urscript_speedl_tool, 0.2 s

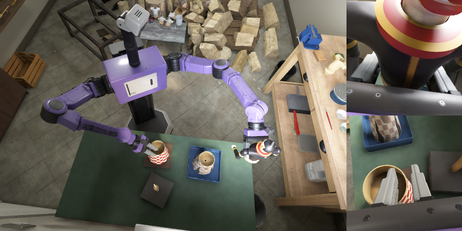R -82 1069 290, 73 63 -26, -25 -10 -96, 26. L 403 848 219, 4 53 -85, -100 0 -4, 72. Base. Camera 1277, 2 90 44, 100 -3 0

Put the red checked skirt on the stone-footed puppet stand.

speedl(in_tool([0.000, 0.000, -0.002, 0.00, 0.00, 0.00]), a=5) # right
rq_move(185) # right
speedl(in_tool([0.000, 0.000, 0.000, 0.00, 0.00, 0.00]), a=5) # left
rq_move(87) # left
set_base([0.000, 0.000, 0.00])
